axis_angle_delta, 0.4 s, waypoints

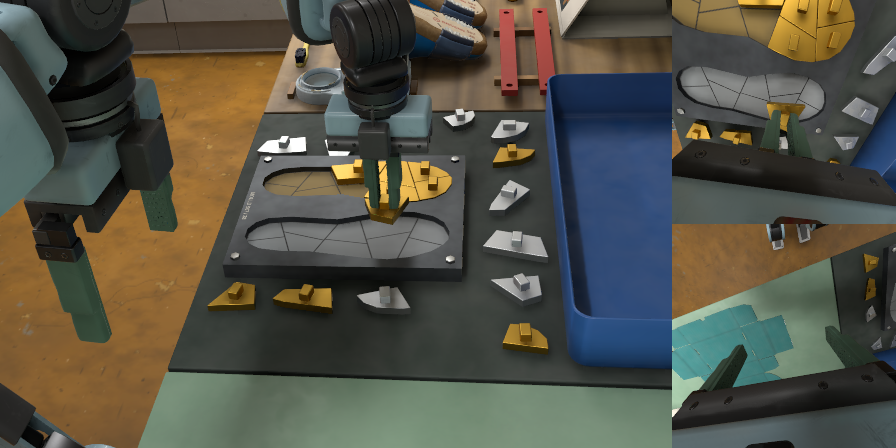R 424 -145 298, 0 0 -100, 0 100 0, 110. L 518 259 81, 1 0 -100, 100 4 1, 11. Base. Camera 715 -590 695, -23 77 -60, 97 23 -9

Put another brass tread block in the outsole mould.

right position: 0.0 0.0 0.1
left position: -4.6 7.6 -0.6; rotation: 0.18 0.04 0.98 2.6; gripper: 0.0
base: 0.0 0.0 0.0
